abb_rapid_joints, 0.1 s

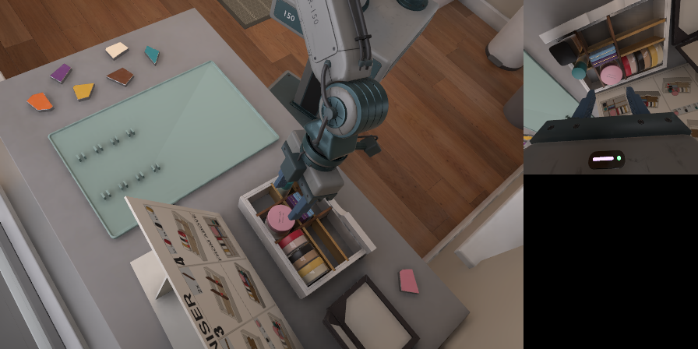R joints 9 53 56 92 -66 58 103, 617 235 134, 26 -5 -97, 54 84 10, 57. Torso joints 531. Camera 904 291 721, -44 -18 -88, -60 78 14
MoveAbsJ [9.2,53.1,55.8,92.2,-65.6,57.9,102.7], vmax, fine, tool0;
g_MoveTo 56.9;
Set_torso [530.8];

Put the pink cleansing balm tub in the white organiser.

MoveAbsJ [13.0,51.7,59.2,96.4,-67.5,55.2,96.0], vmax, fine, tool0;
